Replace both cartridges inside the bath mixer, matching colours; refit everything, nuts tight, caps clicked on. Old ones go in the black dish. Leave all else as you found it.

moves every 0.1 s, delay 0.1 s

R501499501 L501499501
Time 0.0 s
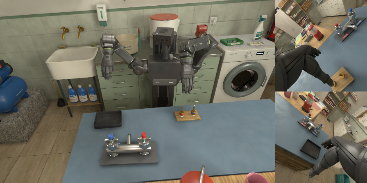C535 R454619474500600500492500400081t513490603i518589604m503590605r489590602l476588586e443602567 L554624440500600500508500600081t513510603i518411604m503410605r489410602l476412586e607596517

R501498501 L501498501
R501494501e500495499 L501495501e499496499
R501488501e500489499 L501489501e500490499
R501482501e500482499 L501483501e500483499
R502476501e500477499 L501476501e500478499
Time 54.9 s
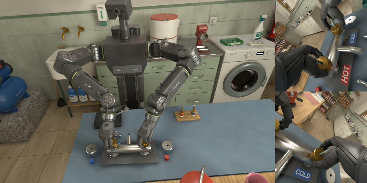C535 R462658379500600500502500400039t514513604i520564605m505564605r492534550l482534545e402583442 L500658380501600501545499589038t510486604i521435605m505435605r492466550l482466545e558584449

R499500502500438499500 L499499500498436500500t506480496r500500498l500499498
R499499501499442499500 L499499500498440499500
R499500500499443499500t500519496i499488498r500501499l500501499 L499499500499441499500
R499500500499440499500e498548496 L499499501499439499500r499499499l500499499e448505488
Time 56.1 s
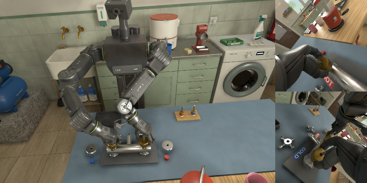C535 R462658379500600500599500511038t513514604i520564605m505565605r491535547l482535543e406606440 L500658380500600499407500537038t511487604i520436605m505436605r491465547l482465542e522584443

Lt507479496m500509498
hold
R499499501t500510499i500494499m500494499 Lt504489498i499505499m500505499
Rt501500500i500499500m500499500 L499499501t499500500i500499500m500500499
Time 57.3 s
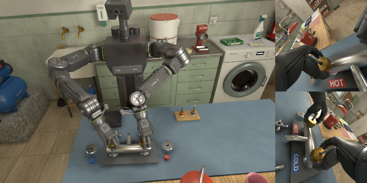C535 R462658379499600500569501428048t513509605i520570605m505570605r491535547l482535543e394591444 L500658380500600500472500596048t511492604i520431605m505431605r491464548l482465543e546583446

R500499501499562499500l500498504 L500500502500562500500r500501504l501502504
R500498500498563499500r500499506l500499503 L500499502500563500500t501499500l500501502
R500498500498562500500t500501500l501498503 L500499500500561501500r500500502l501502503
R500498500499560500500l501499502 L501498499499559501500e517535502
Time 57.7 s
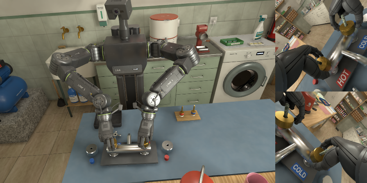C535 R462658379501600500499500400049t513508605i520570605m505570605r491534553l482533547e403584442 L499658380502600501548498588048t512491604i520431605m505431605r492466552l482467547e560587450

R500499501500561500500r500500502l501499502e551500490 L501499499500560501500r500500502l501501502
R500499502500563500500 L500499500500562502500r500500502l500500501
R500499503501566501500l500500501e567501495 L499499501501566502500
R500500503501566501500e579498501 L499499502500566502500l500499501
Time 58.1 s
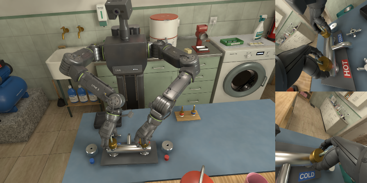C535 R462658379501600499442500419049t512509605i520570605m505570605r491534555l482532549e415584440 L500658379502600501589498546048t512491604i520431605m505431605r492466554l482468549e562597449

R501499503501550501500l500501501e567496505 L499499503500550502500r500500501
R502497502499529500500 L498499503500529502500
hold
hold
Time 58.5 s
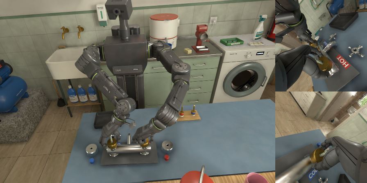C535 R462658379500600499408500460049t512509605i520570605m505570605r491534555l482533550e436583441 L500658380499600500600501493048t512491604i520431605m505431605r492466555l482467550e549606444

R499499502
hold
hold
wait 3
Rt500505500i500495500m500495500 Lt501495500i500505500m500505500
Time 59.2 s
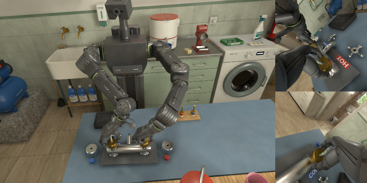C535 R462658379500600499408500460048t512509605i520570605m505570605r491534555l482533550e436583441 L500658380500600500600500493048t512491604i520431605m505431605r492466555l482467550e548606444

R500500502501500500500
Rt500501500i500495500m500495500 L500500502t500495500i500505500m500505500
Rt500499500i500495500m500495500 Lt500501500i500505500m500505500
R499500501t500503500i500499500m500498500 Lt500497500i499502500m500501500
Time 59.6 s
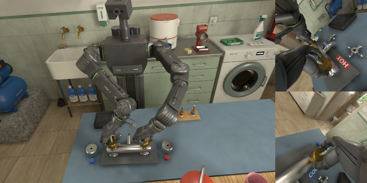C535 R462658379500600500408500460042t512511605i520565605m505565606r491534555l482533550e436583441 L500658380500600500600500493041t512488604i520435605m505435605r492466555l482467550e548606444

R499500501500496500500t501511499i500496500m500496499r500500499l500500499 L500500501499496499500t501489499i499504500m500504499r500500498l500500499
R499500501500477500500t501519497i499493499m500493498r500500497l501500498e481493499 L500500501499477499500t502480497i499507499m500507498l500500498
R499500501500456500500t501521496i499491498m500492497e460487500 L500500501499456499500t502479496i499509498m500508497r500500497l501500498
R499500501500441500500t501522495i499489498m500490497l501500498e440494499 L500499501500441500500t502479496i499512498m500510498l501499498e543473516
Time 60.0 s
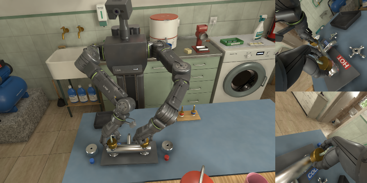C535 R462658379500600501418500443039t513513605i520564605m505564605r491534553l482533548e431581441 L500658379502600500599498514038t512486604i520435605m505436605r492466553l482467548e555604446

R500500501500436499500r500500498l500500498e431506500 L499499501499436501500r500500498l501499498
R500499501499438499500r500500498 L499499502499438502500r500500498l500500498
R499499501499441499500r500500498l500500498 L499499502499442502500m499510497r500500498l500500498
R500499501499442499500 L499500503500443502500e486464500
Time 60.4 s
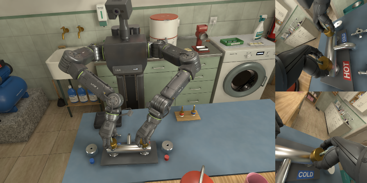C535 R462658379500600500475500403038t513513604i520564605m505564605r492533551l482533546e411582441 L500658379501600500566499575038t511487605i521436605m505437605r492466551l482467546e561589450

R500500501500438499500t500520496m500489497r500500498l501501498 L500500502500439501500i498510498r500500498l500500498e481483495
R500500502500435500500 L499499501499435500500
R500500502500437499500 L500499501498436500500
R500499501499441499500r500501498l500501499 L500499501498440500500t505480495r500499498l500499499
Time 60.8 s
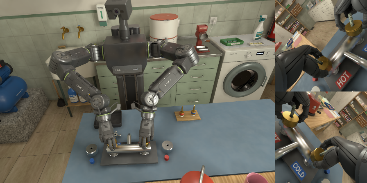C535 R462658379499600501544502410038t512514604i520564605m505565605r492533549l482534544e398584444 L500658380500600501502499600038t511487604i520436605m505437605r492466549l482467544e555584448

R500500501499443499500e484541500 L500499501499442500500e457504487
R500500501499442499500 L500499501499441500500e450503488
R500500501500439499500 L499499501500438499500e441503490
R500500501500434499500 L500500502500435499500e430501493
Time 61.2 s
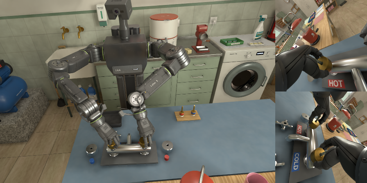C535 R462658379498600500590501456038t512514604i520564605m505564605r492534548l482535543e395598443 L500658380499600500440500580038t512487604i520436605m505437605r492465547l482466543e541585444

R500500502500439498500 L499500502500440499500e427500498
R500500502500458498500 L499499502500459499500t504478496m500508498r499499499l500499500
L499498501500479500500e468501501
L499499502
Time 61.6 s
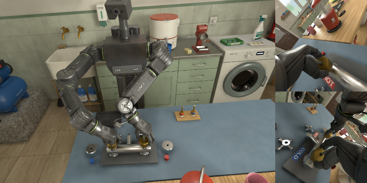C535 R462658379501600500600499509038t512514604i520564605m505564605r492534548l482535543e406605440 L500658380500600500408500538038t511487604i520437605m504437605r491464547l482465543e523584443

L499499502500498500500
hold
hold
R500499502t502517497i499490498m500490498r500501500l500500499 L499499501t505482497i499509499m500507498
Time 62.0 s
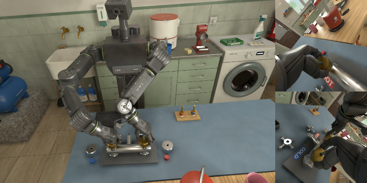C535 R462658379500600500599500510038t512514604i520564605m505564605r492534548l482535543e406605440 L500658380500600499407501537038t511487604i520436605m504437605r491464547l482465543e522583444

R500498502500503500500t501507499i499496499m500496499l500500499 L499498501501503500500t502492499i500504499m500503499
R500498501500522500500t500499500i500501500m500501500r500499500l500500501 L500498501501522500500t500501500i500499500m500499500e519494500
R499498501500544501500t500499500r500499500l500500501 L500498501501544500500t500501500e541490501
R499498501499560501500t500499500i500502500m500502500 L499499502501559500500t500501500i500498500m500498500e563498502
R500498502499564499500t500498500i500501500m500502500 L499499502501564500500t499501500i500497500m500498500e569510503
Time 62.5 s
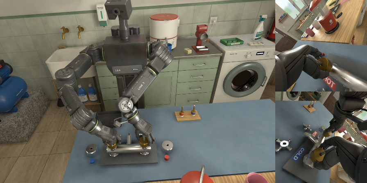C535 R462658379499600500600501490042t512512604i520567605m505566605r492534548l482535544e401603441 L500657379501600500416501554042t511490604i520436605m504436605r491464547l482465543e527581444

R501498502499562498500t500496500i500503500m500503500 L500498502500562501500t499503500i500495500m500496500
R501499502499558498500 L500499501500559501500t500503500i500497500
R501499503500556499500r500500502l500500501e517467499 L500499501500558501500t501501500i500498500m500497500r500500501l500500501
R501499502500559499500t501499500i499500500r500500503l500500502 L500499502500560500500m501498500r500502505l501502504
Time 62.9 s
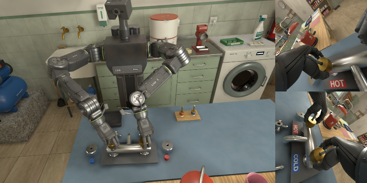C535 R462658379499600500569501427048t512509604i521570606m505569605r492534548l482535544e395588444 L500657379500600500471500596048t511492604i520431605m504432605r491464547l482465543e548583446

R500498501499563499500t501500500r500499503l501498504 L500499502500563500500t501499500m501499500r500501504l500501503
R500497499498563499500r500500505l500499503 L500499501500563500500t501499500l501501504
R500498500498561500500l500500502 L501499500500560501500r501502503l500500503
R500499500499561500500l500500501 L501498499500560501500r501502503l500500501e511541499
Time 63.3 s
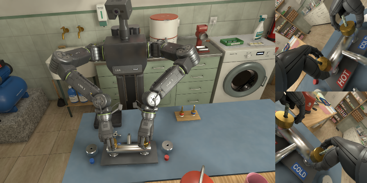C535 R462657379501600501499501400049t512508604i520570605m505570605r492533553l482534547e406583442 L500658380502600501548498588049t512492604i520431605m505430605r491465551l482466547e561588450

R500500501500563501500r500500502l500500501e554506490 L500499499500562501500l500500501
R500499502500566501500l500500501e561508492 L499499500500566502500r500499502l501501502
R499501504501569501500l500500501e574503498 L499499501500569502500
R500499504501559501500t500501500l501499502e571501503 L499499503500559503500
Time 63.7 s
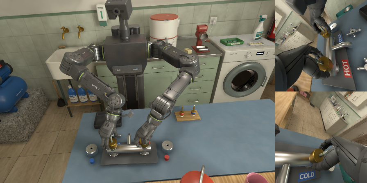C535 R462657379501600500441500419050t512508604i520570606m505570605r492534555l482534548e418584440 L500657379503600501589497545048t512492604i520431605m505430605r492467554l482467549e561599448

R501498503500538500500e552498505 L498499504500538502500
R502496502t501502500
hold
L499499502
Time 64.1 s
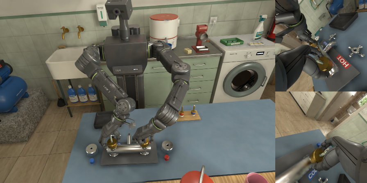C535 R462657379500600500408500460049t513509604i520570606m505570605r492534556l482533550e436582441 L500657380500600500600500493048t512492604i520431605m505430605r492466555l482467550e549606444

hold
hold
hold
R500501502t500505500i500495500m500495500 L499500502t500494500i500505500m500505500
L499500502
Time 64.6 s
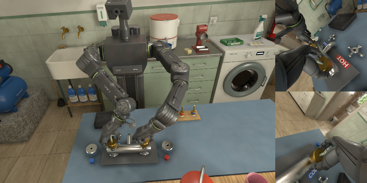C535 R462657379500600500408500460048t513509604i520570606m505570605r492534556l482533550e437583441 L500657379500600500600500493048t512492604i520431605m505430605r492466555l482467550e549606444

Rt500501500i500495500m500495500 Li500505500m500505500
Rt500499500i500495500m500495500 Lt500501500i500502500m500505500
Rt500503500i500498500m500498500 Lt501497500m500501500
R499500502500496500500t500512498i500496499m500496498r500500498l500500498 L500500501500496500500t501489499i499505500m500504499r500500499l500500499
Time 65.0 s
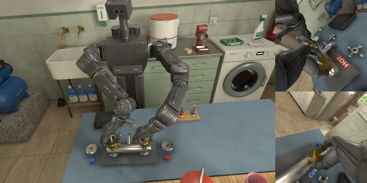C535 R462658379500600500408500460042t513511604i520565606m505565606r492534556l482533550e437583441 L500657380500600500600500493041t512489604i520435605m505436605r492466555l482467550e549606444

R499500501500478500500t501520497i499493499m500493498e480494499 L501500501500478500500t501481497i499508499m500506498r500500497l500500498
R499500501500456500500t501521496i499491498m500492497r500500497e459489499 L501500501500456500500t501479496i499509498m500508497
R499500501500441500500t501521496i499490498m500490498l501500498e439496498 L500500501499441500500t502479496i499511498m500510498l501500498
R500500501500435500500r500500498e430506500 L499500502499435500500i498512498m500511497r500500498l501500498
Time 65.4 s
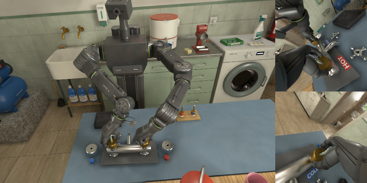C535 R462658379500600500418500443039t513513604i520564605m505564605r492534554l482533548e431581441 L500658379501600500599499513038t512486604i521435605m505436605r492466553l482467548e555604446

R500499501500437499500t500521496r500500498l501500498 L499499502499438501500t502481496r500500498
R500499500500441499500r500500498l500500498 L499499502499442502500t502480496r500500498l500500498
R500499501500442499500 L499500503500443502500e486463500
R500500501500439499500r500500498l500500498 L499500502500439501500m500509498r500500498l500500498e480481495
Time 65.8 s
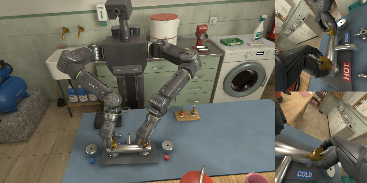C535 R462658379500600501475501403038t514513604i520564605m505564605r492533551l483533546e411582441 L500658380502600500566499575038t512487604i520436605m505437605r492467551l483467546e562590450

R500500502500435499500 L500500501499435501500
R500500502499437499500 L500499501498436500500
R500499501499440499500t500520496i499489498r499501498l500501499e477528503 L500499501498440500500t505480496m500510497r499499499l500499499e463500488
R501500500499442499500 L500499501499441500500
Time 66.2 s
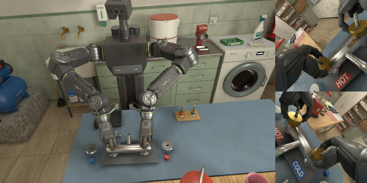C535 R462658379499600501552502414038t513514604i520565605m505565605r492533549l483533544e396586444 L500658380500600500494500600038t510486604i520436605m505436605r492467549l483467544e552584447

R501500500500440499500 L500500501500440500500e448502488
R501500501500437498500 L500500502500436499500e441506489
R500500501500433498500 L500501502501433499500t504479496m499509498r500499499l500499499e427501493
R501500502500440498500 L500500502500440499500e427499498
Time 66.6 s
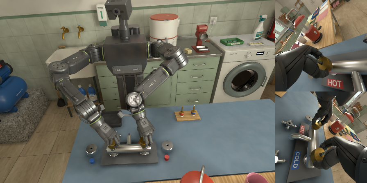C535 R462658379498600500591502458038t513514605i520565605m505564605r491534548l482534544e395598443 L500657380499600500439500579038t511487604i520436605m505437605r491466548l482466544e540584444

R501500502500460498500 L499499502500460500500
hold
L499499502500494500500
hold
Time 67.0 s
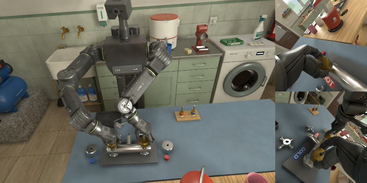C535 R462658379500600500600500510038t513514605i520565605m505564605r491534548l482534544e406605440 L500657380500600499407500537038t511487604i520436605m504437605r492465547l482465543e523583443

hold
R501499502t500516497i499492499m500492498r500501500 Lt504483497i499509499m501507498r500499500
R501499502500503500500t500506499i500497499m500497499 L500499502500503500500t501494499i500503499m500503499
R500498501500522500500t500499500i500501500m500501500r500499500 L500499501500522500500t500501500i500500499m499500500r500501500
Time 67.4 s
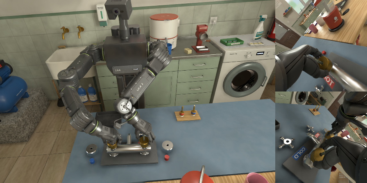C535 R462658379500600500600500510039t513513605i520564605m505564605r491535548l482534544e406605440 L500657380500600500407500537039t511487604i520435605m505436605r492464547l482465543e522583444

R499498501500544500500r500499500e464483511 L500499500501544500500t500502500i500499500m500499500r500501500e538489502
R499498501500560500500t501499500i500502500m500502500 L500499501501560500500t500502500i500498500m500498500e560497502
R500498502500564499500t501498500i500502500m500502500 L500499502500564500500t499502500m500498500e570508504
R501498503499562499500t500496500i500503500m500504500 L501498501499562501500t499503500i500496500m500496500
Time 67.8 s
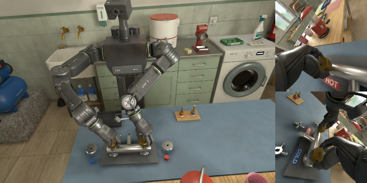C535 R462657379498600500593502463043t513512605i521567605m505567605r492534548l482534544e397601442 L500657380501600501434500575043t512489604i520434605m504434605r492465547l482465543e532580444

R501499503499558499500t500497500e510451503 L501498501499559501500
R500499503500556499500m500502500r500500502l500499503e514470500 L501499501500558500500t501501500m501498500r500500503l500500502
R499499501500560499500i499500500r500501504 L500499501500560500500r500501503l500501503
R500498500499563499500r500500504 L500500501500562500500r500501506l500502505
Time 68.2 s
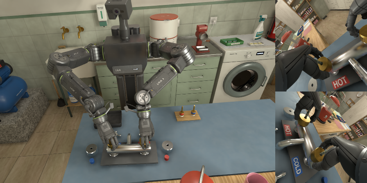C535 R462658380499600502543502410049t513508605i520570605m505570605r492534550l482533546e398584444 L500657380501600501505499600049t512492604i520430605m505431605r492466550l482466545e554583448

R500498499498563500500t499500500r500499503l500500503 L500499500500562501500
R501498500498561500500r500499503 L502499500499560501500l500500502
R500498500499560500500r500500502l500500502 L501498499499559501500r500500502l501500501e512541499
R499499501499562501500e552506490 L501499500500560501500l501500501
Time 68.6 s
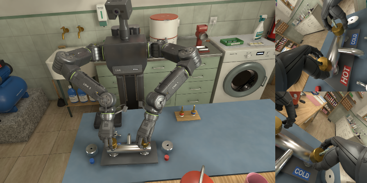C535 R462657379501600500474501403049t512508605i520569605m505570605r492533554l482533549e409583441 L500657380502600500568499573049t512492604i520430605m505431605r492467554l482467548e562591450

R499499502500564501500t500501500r500501501l501500501e558508492 L499499501501564501500
R499501504501567501500e573502497 L499500501501567501500l500500501
R500500504501559500500r500500501e573499502 L498500502500560502500l500500501
R501498503500540500500e555497505 L498499503500540502500
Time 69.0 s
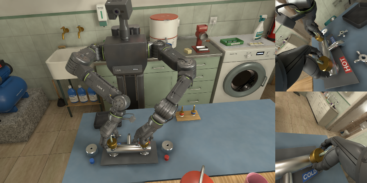C535 R461658379500600501421500438049t512508605i520569605m505570605r492534555l482533549e423584439 L500657379502600500598498518049t512492604i520430605m505431605r492467555l482467549e558602447

R502496502
R501497502
hold
hold
